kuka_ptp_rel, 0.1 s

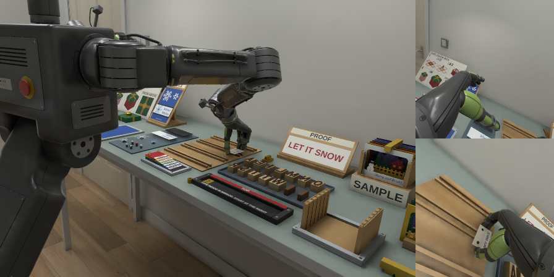R joints 91 44 -116 96 -135 56 -91, 566 -241 843, 1 0 -100, 97 -26 1, 52, tips 15 12 124, 24 80 125, 7 80 125, -9 40 60, -21 40 54. L joints 42 29 -8 135 34 -88 79, 495 151 1175, 51 -69 -51, -86 -43 -26, 96, tips 15 12 123, 21 -106 124, 4 -106 125, -13 -107 122, -28 -104 102. Torso joints 412. Base. Camera -461 -714 1229, 83 48 -30, 51 -86 4

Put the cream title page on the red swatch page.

R: PTP_REL {A1 0.95, A2 0.22, A3 0.27, A4 1.49, A5 0.30, A6 1.50, A7 0.12}
R: GRIP(37.2)
